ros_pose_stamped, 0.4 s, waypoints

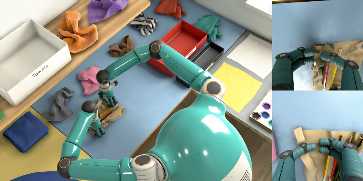R 573 -26 4, 0 0 -100, -100 1 0, 4, tips 0 -11 130, 12 11 131, -12 10 130. L 501 146 10, 1 0 -100, 99 -11 1, 13, tips 0 15 128, 12 -15 130, -12 -15 130. Base. Camera -264 627 1614, 39 -41 -82, -76 -65 -4
right_pose: {position: {x: 0.5732, y: -0.0259, z: 0.0043}, orientation: {x: -0.704, y: 0.711, z: 0.002, w: 0.000}}
right_gripper: {position: 0.0043}
right_thumb: {thumb_x: 0.0000, thumb_y: -0.0111, thumb_z: 0.1296}
right_index: {index_x: 0.0115, index_y: 0.0106, index_z: 0.1308}
right_middle: {middle_x: -0.0115, middle_y: 0.0100, middle_z: 0.1302}
left_pose: {position: {x: 0.5010, y: 0.1457, z: 0.0100}, orientation: {x: 0.745, y: 0.667, z: 0.003, w: 0.006}}
left_gripper: {position: 0.0130}
left_thumb: {thumb_x: 0.0000, thumb_y: 0.0153, thumb_z: 0.1284}
left_index: {index_x: 0.0115, index_y: -0.0148, index_z: 0.1303}
left_middle: {middle_x: -0.0115, middle_y: -0.0147, middle_z: 0.1301}
base: {forward: 0.0000, left: 0.0000, turn_left: 0.000}

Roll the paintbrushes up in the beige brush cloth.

right_pose: {position: {x: 0.5734, y: -0.0258, z: 0.0039}, orientation: {x: -0.704, y: 0.711, z: 0.002, w: 0.000}}
right_gripper: {position: 0.0037}
right_thumb: {thumb_x: 0.0000, thumb_y: -0.0113, thumb_z: 0.1297}
right_index: {index_x: 0.0115, index_y: 0.0096, index_z: 0.1308}
right_middle: {middle_x: -0.0115, middle_y: 0.0107, middle_z: 0.1305}
left_pose: {position: {x: 0.5010, y: 0.1457, z: 0.0104}, orientation: {x: 0.745, y: 0.667, z: 0.003, w: 0.005}}
left_gripper: {position: 0.0134}
left_thumb: {thumb_x: 0.0000, thumb_y: 0.0163, thumb_z: 0.1296}
left_index: {index_x: 0.0115, index_y: -0.0143, index_z: 0.1307}
left_middle: {middle_x: -0.0115, middle_y: -0.0143, middle_z: 0.1306}
